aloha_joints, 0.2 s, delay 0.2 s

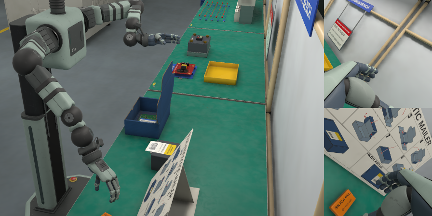R joints 120 66 12 78 14 6 -57, 487 -590 124, -4 -13 -99, 94 -33 1, 66, tips 12 0 105, 18 79 105, 3 78 105, -11 79 102. L joints 97 54 78 138 48 93 56, 524 178 406, 88 -48 -1, -48 -88 -1, 81, tips 13 11 103, 18 -89 104, 3 -89 105, -10 -90 102. Torso joints 837. Base. Camera 875 -1457 940, -20 86 -47, 97 24 2
[1.688, 0.945, 1.353, 2.415, 0.844, 1.631, 0.971, 1.00, 0.013, 0.011, 0.103, 0.018, -0.089, 0.104, 0.003, -0.089, 0.105, -0.010, -0.090, 0.102, 2.091, 1.150, 0.205, 1.360, 0.245, 0.106, -0.988, 0.82, 0.012, 0.000, 0.105, 0.018, 0.079, 0.105, 0.003, 0.078, 0.105, -0.011, 0.079, 0.102, 0.837, 0.000, 0.000, 0.000]

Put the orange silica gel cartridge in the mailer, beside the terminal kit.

[1.689, 0.942, 1.352, 2.410, 0.845, 1.629, 0.973, 1.00, 0.013, 0.011, 0.102, 0.018, -0.089, 0.104, 0.003, -0.089, 0.105, -0.011, -0.090, 0.102, 1.872, 1.097, 0.267, 1.265, 0.128, 0.103, -0.923, 0.98, 0.012, -0.008, 0.104, 0.018, 0.085, 0.105, 0.003, 0.086, 0.105, -0.011, 0.087, 0.102, 0.837, 0.000, 0.000, 0.000]
